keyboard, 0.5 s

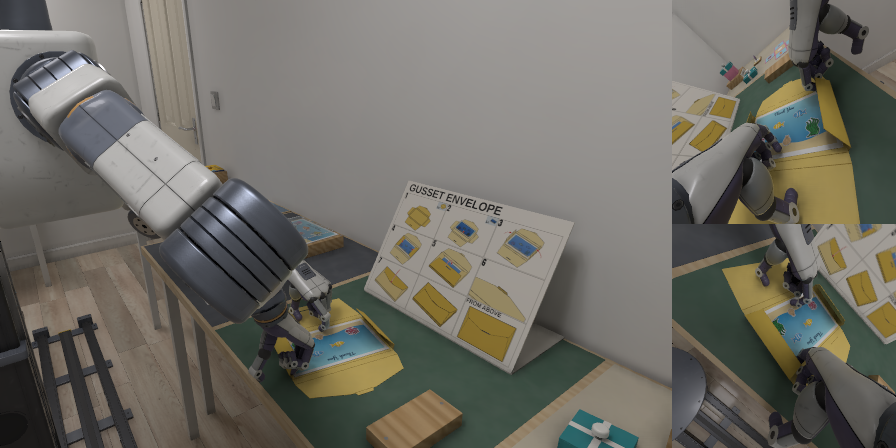R -119 527 667, -24 94 -23, 69 33 65, 38, tips 15 11 114, 15 83 114, 6 44 75, -9 40 66, -21 39 60. L -69 540 855, 4 100 -3, -74 5 67, 37, tips 14 -11 113, 15 -82 114, 6 -44 74, -10 -40 66, -21 -39 60. Base. Camera 547, -1 34 94, 100 2 0

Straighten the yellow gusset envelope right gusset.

R> d10 f2 w7 x1 L> thumb 1 0 1
